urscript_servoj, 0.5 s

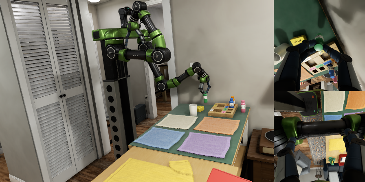R joints 2 77 131 1 112 -2, 261 -208 1442, 0 0 -100, 100 0 0, 126, tips 0 -75 146, 12 74 147, -12 74 147. L joints 7 15 107 -28 -91 -143, 569 342 959, 0 0 -100, 62 79 0, 14, tips 0 16 145, 12 -16 147, -12 -14 146. Torso joints 648. Base. Camera 1072 -1461 1437, -54 81 -22, 84 53 -12
servoj([0.0357, 1.3377, 2.2889, 0.0158, 1.9586, -0.0282]) # right
rq_move(0) # right
set_thumb([0.000, -0.075, 0.146]) # right
set_index([0.012, 0.074, 0.147]) # right
set_middle([-0.012, 0.074, 0.147]) # right
servoj([0.1148, 0.2636, 1.8611, -0.4810, -1.5845, -2.4971]) # left
rq_move(227) # left
set_thumb([0.000, 0.016, 0.145]) # left
set_index([0.012, -0.016, 0.147]) # left
set_middle([-0.012, -0.014, 0.146]) # left
set_torso([0.648])
set_base([0.000, 0.000, 0.0000])

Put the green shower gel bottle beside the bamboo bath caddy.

servoj([0.0351, 1.3384, 2.2894, 0.0153, 1.9575, -0.0280]) # right
servoj([-0.0160, 0.4204, 1.6814, -0.4954, -1.5774, -2.4629]) # left
rq_move(255) # left
set_thumb([0.000, 0.007, 0.141]) # left
set_index([0.012, -0.007, 0.144]) # left
set_middle([-0.012, -0.009, 0.144]) # left
